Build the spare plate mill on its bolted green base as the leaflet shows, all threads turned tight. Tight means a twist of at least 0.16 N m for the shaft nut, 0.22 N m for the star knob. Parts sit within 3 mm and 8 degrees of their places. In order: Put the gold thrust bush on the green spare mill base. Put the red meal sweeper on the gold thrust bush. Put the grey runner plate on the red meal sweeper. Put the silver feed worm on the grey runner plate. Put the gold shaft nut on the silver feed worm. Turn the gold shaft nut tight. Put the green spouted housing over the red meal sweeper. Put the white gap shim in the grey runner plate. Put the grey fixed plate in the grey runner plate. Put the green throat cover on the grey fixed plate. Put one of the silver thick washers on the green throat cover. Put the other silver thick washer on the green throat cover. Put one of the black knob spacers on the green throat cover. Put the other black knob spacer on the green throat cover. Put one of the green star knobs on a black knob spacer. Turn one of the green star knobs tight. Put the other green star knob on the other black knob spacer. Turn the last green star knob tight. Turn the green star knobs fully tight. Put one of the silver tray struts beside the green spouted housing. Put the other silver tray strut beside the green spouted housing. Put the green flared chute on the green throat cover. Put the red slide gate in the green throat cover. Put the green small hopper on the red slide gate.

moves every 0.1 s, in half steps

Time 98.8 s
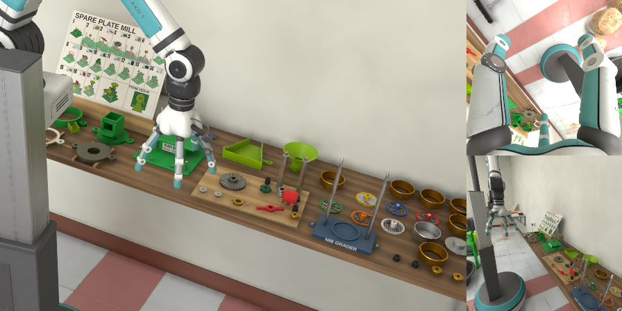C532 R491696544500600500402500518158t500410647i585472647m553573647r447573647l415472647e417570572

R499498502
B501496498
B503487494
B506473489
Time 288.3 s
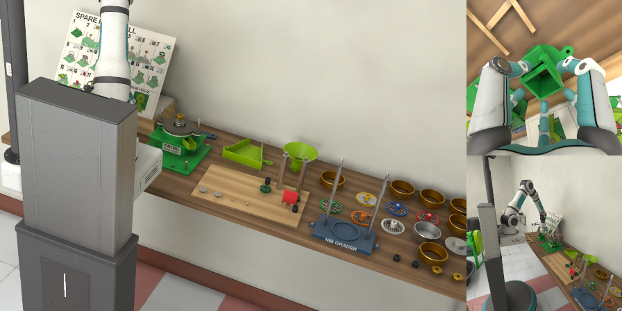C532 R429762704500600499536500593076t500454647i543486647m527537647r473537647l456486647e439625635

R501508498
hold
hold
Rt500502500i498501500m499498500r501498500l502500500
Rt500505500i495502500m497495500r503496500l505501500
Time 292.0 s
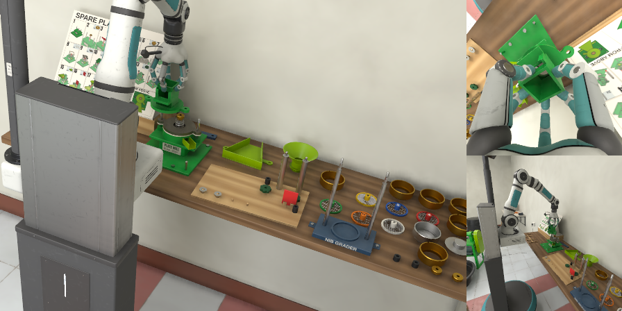C532 R478721697500600500536500593052t500462647i533489646m516527646r483527645l467489646e454612609

R567508489
R536518492m501472489r498473490
R512514495
hold
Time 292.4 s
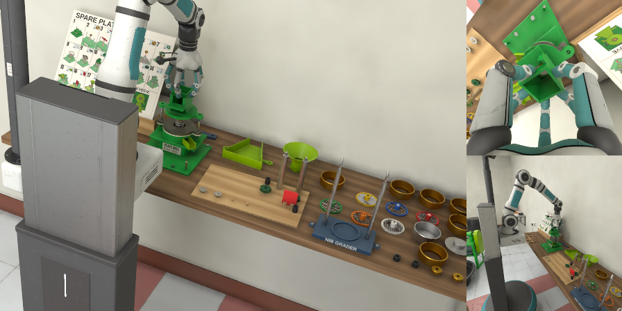C532 R487725695500600500536500593052t500462647i533489646m516527646r483527645l467489646e457613611

hold
hold
R500496500
R500498500
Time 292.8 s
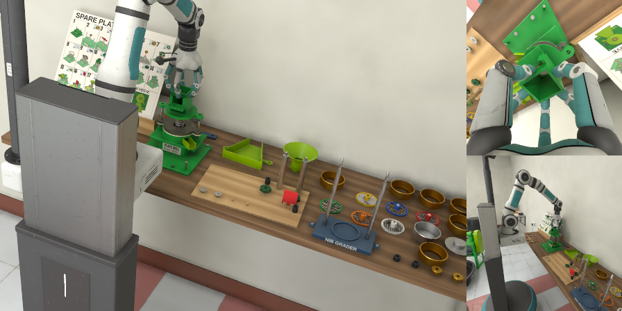C532 R487725696500600500536500593052t500462647i533489646m517527646r483527645l467489646e457613611

R500502500
R500506497
R500508497i469509484m502473490l530510484
R500506497
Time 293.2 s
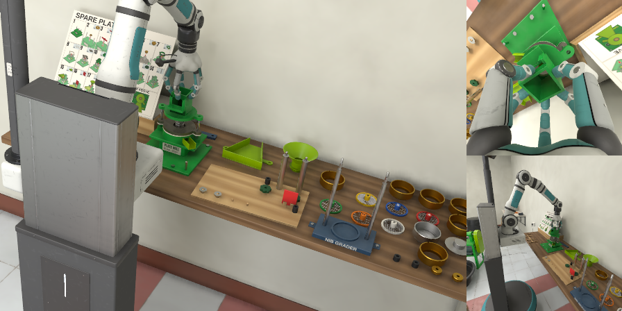C532 R487727696500600500536500593052t500462647i533489646m517527646r483527645l467489646e457613612

R501502498
hold
hold
R501496496
R501498496
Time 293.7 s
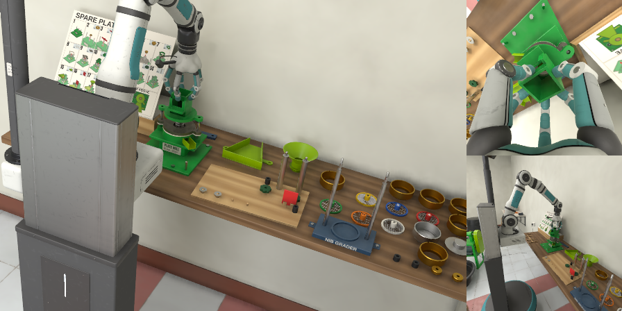C532 R487728696500600500536500593052t500462647i533489646m517527646r483527645l467489646e457614613

R500510497
R501526498
R500536497t500525489i469508483r498474490l530509483
R503536497
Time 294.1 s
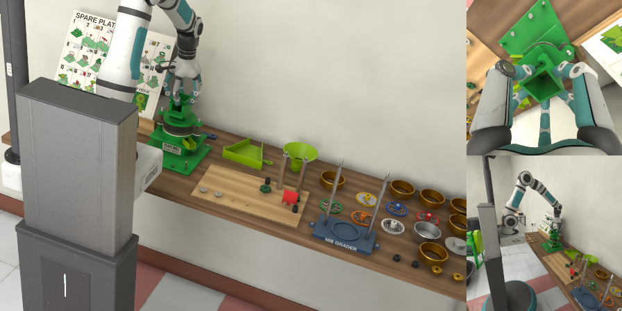C532 R487733696500600500536500593052t500462647i533489646m517527646r483527645l467489646e458615615

R501526496
R500514497
R500504497
hold
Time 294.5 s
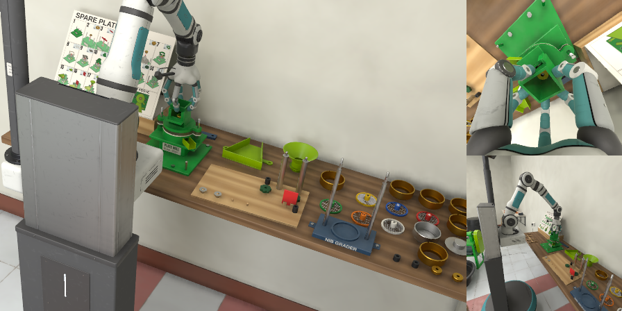C532 R487738696500600500536500593052t500462647i533488646m517527646r483527645l467489646e459616618

hold
R501500498t500519493i476506489m498481493r501481493l524507488
R500500500500498500500t500507498i491502497m499494498r500494498l509503497
Rt500499500i500500501m501500500r499500500l500500501
Ri501500500m501500500r499500500l499500500
